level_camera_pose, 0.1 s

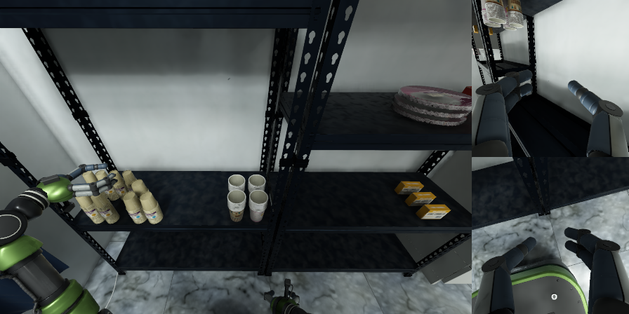R 173 845 215, 12 84 52, 98 -3 -18, 44, tips 0 -31 145, 12 30 146, -12 31 146. L -406 386 412, 69 15 71, -70 -8 70, 56, tips 0 37 145, 12 -36 147, -12 -36 146. Base. Head 0 38. Camera 1277, 0 62 79, 100 0 0
R543711304512584552598497482044t500500500i500500500m500500500 L398596353569515571430492570056t500500500i500500500m500500500 B500500500 E500500

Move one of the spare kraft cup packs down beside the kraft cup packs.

Ri500499500 L403581346573524564437489577056i500499500
